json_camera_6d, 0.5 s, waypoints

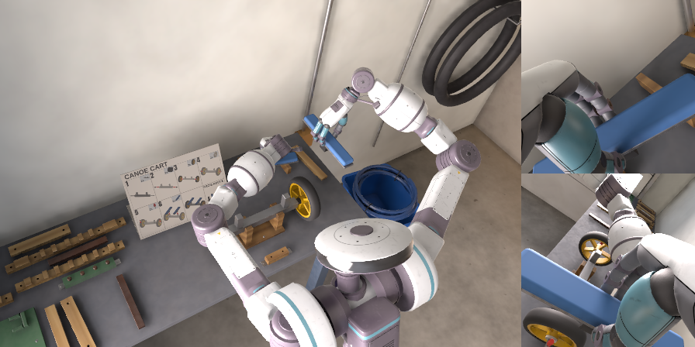R 256 -138 1809, -8 63 78, -86 35 -37, 41, tips 21 28 153, 33 89 154, 9 89 154. L 34 -59 2121, -9 62 78, 29 77 -57, 41, tips 22 -27 153, 33 -88 155, 9 -89 154. Base. Camera 1758, 8 -63 -77
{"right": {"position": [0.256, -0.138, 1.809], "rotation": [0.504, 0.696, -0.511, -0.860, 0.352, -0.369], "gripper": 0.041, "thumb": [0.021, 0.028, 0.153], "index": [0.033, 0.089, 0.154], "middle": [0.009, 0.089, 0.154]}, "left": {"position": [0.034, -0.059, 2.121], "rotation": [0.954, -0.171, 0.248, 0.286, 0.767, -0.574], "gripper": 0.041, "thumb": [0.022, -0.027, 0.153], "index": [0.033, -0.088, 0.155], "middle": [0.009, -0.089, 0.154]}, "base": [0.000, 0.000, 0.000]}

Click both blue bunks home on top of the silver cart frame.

{"right": {"position": [0.236, -0.115, 1.818], "rotation": [0.507, 0.695, -0.509, -0.858, 0.355, -0.370], "gripper": 0.026, "thumb": [0.026, 0.070, 0.138], "index": [0.031, 0.067, 0.148], "middle": [0.008, 0.068, 0.146]}, "left": {"position": [-0.001, -0.033, 2.019], "rotation": [0.991, 0.134, -0.011, -0.110, 0.765, -0.634], "gripper": 0.026, "thumb": [0.025, -0.062, 0.142], "index": [0.031, -0.069, 0.150], "middle": [0.008, -0.070, 0.148]}, "base": [0.000, 0.000, 0.000]}
